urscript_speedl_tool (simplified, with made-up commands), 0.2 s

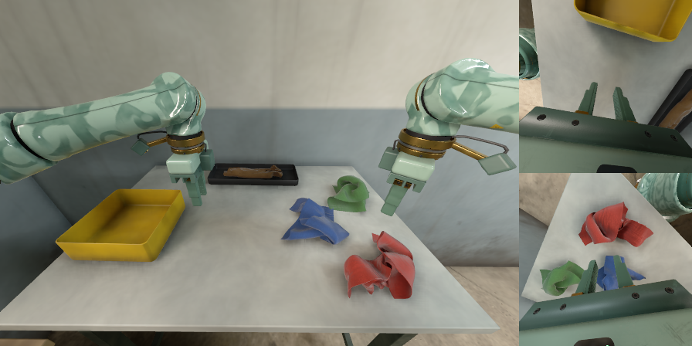R 274 245 274, 0 100 0, -66 0 -75, 30. L -143 262 324, 0 100 0, 0 0 100, 30. Base. Head 0 32. Camera 1243, 0 52 85, 100 0 0

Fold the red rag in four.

right: speedl(in_tool([0.000, -0.027, 0.020, -0.04, 0.03, -0.42]), a=5)
right: rq_move(186)
left: speedl(in_tool([0.000, 0.000, 0.000, 0.00, 0.00, 0.00]), a=5)
left: rq_move(186)
set_base([0.000, 0.000, 0.00])
set_head([0.00, 0.00])
